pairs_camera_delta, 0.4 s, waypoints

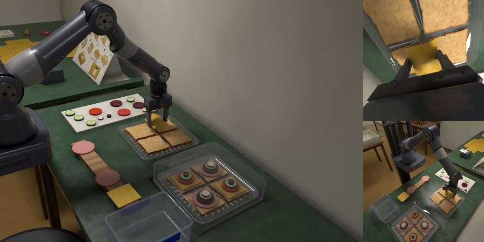R -104 2 1443, -7 86 50, -84 23 -50, 68. Base. Camera 1599, 6 -86 -51

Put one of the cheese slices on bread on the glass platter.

position x=+23 y=+1 z=+37 rotation rx=+0.4 ry=+0.5 rz=+0.1 grip=-1 | base forward=+0 left=+0 turn_left=+0.0
